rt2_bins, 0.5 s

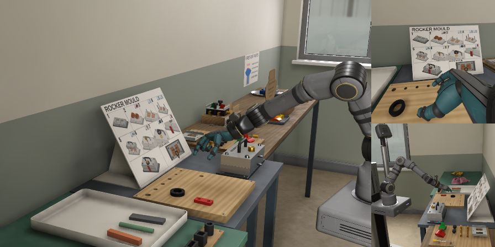R 544 247 103, 12 70 -71, 97 -22 -6, 38, tips 12 5 104, 13 74 106, 5 37 62. Base. Camera -260 1368 557, 60 -76 -25, -78 -62 2

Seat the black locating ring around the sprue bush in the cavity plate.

0 133 182 85 117 122 153 136 128 128 128 128 128 128 128 128 128 128 128 128
